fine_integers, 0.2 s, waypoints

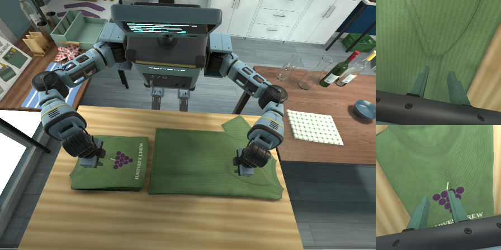R 556 -264 125, -10 1 -100, -100 1 10, 35. L 561 357 125, -11 -1 -99, 99 -2 -11, 35. Base. Camera 817 66 890, -52 6 -85, -2 100 9
55616,-26384,12545,21673,-21834,-1163,3525,56105,35726,12499,-21876,-21525,1264,3462,0,0,0

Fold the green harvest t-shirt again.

55174,-25921,12545,21672,-21836,-1163,3525,55550,36103,12398,-21879,-21525,1265,3462,9,20,1
